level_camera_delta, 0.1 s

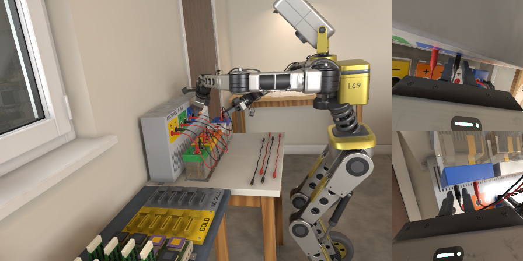R 117 438 1736, -90 42 -13, 14 0 -99, 22. L -38 365 1521, -29 82 49, 26 -42 87, 22. Base. Camera 579, -3 29 96, 99 11 0

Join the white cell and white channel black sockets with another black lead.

R505499501500500500500 L503497496500500500500
